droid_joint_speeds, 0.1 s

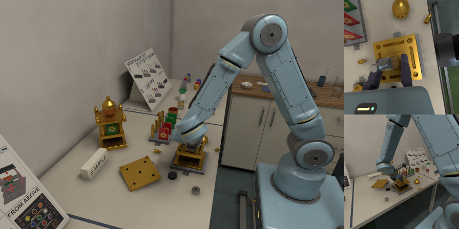R joints -5 27 16 127 -74 70 -46, 437 -3 87, 0 -65 -76, -100 0 0, 38. Torso joints 507. Base. Camera 347 725 590, 22 -86 -46, -96 -26 3

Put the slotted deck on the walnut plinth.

[-0.01, -0.09, 0.02, -0.02, 0.06, 0.08, -0.13, 0.48, 0.000, 0.000, 0.000, 0.00]
